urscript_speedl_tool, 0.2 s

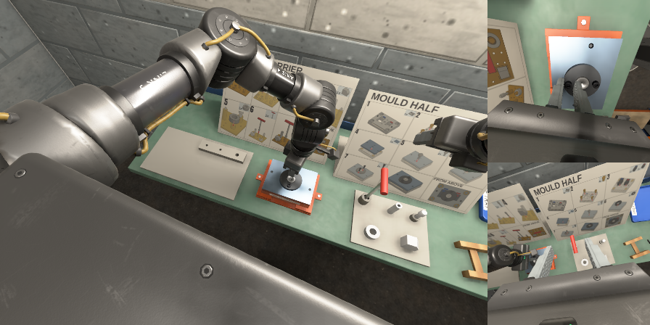R 374 365 265, 21 82 53, 93 0 -37, 60. L 160 656 376, 0 100 0, -53 0 -85, 20. Base. Head 25 58. Camera 729, 0 85 53, 100 0 0

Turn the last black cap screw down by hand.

speedl(in_tool([0.000, 0.000, 0.000, 0.00, 0.00, 0.00]), a=5) # right
rq_move(116) # right
speedl(in_tool([0.000, 0.000, 0.000, -0.01, 0.00, -2.01]), a=5) # left
rq_move(210) # left
set_base([0.000, 0.000, 0.00])
set_head([0.00, 0.00])
